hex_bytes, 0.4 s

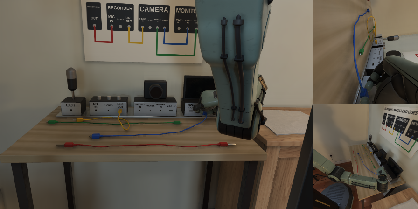R 226 328 951, -13 71 69, -99 -12 -7, 6, tips 22 38 129, 24 72 131, 8 54 76, -13 52 68. Base. Camera 1163, 1 30 95, 100 -3 0

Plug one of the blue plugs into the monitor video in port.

7B980883B800800800FFF800800800800800800800800800800800800800800800
